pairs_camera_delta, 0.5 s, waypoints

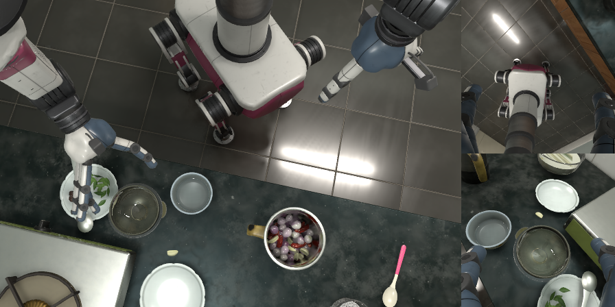R -218 61 802, 44 78 45, -71 61 -36, 125, tips 0 -72 145, 23 100 131, 0 70 147, -23 100 131. L 227 -140 692, 0 22 97, -84 53 -12, 126, tips 0 76 145, 23 -103 129, 0 -74 147, -23 -103 129. Camera 947, 0 -22 -98

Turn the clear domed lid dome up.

R: position x=-13 y=+16 z=+37 rotation rx=+11.8 ry=+14.0 rz=+28.5 grip=+1 index index_x=+0 index_y=+3 index_z=-3 middle middle_x=+0 middle_y=+1 middle_z=+0 ring ring_x=+0 ring_y=+3 ring_z=-3 | L: position x=+0 y=+0 z=+0 thumb thumb_x=+0 thumb_y=+0 thumb_z=+0 index index_x=+0 index_y=+0 index_z=-1 ring ring_x=+0 ring_y=+0 ring_z=-1
